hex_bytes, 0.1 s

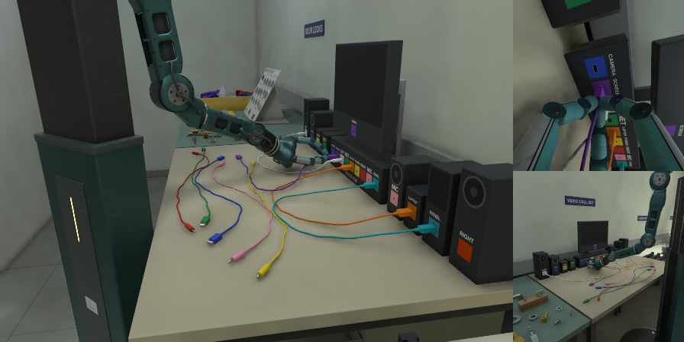R 197 316 1116, 98 18 2, 15 -72 -67, 2, tips 0 -10 153, 8 5 152, -7 4 151. Base. Camera 1210, -1 30 95, 100 3 0

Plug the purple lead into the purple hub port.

800800800800800800FFF800800800800800800800800800800800800
